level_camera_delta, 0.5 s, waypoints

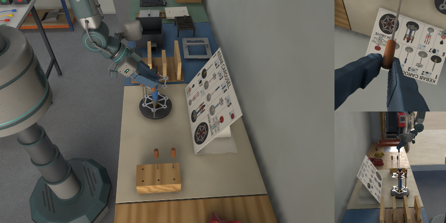R -41 585 661, 69 72 3, -6 2 100, 14. Base. Camera 944, 0 75 66, 100 -1 0

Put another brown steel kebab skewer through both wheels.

R539450687502482500486 B500500500
